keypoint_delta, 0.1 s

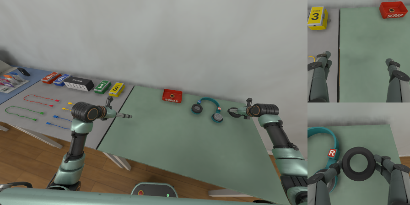R 580 590 442, 18 80 56, 97 -4 -26, 70, tips 0 -44 145, 12 42 147, -12 43 146. L -210 510 381, 24 78 57, 92 0 -39, 126, tips 0 75 145, 12 -74 147, -12 -74 147. Base. Camera 1461, 0 74 67, 100 0 0

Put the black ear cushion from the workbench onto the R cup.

R454486494515500496486502504t500537490i500469493m500468493 L500500500499500500499500500t500500500
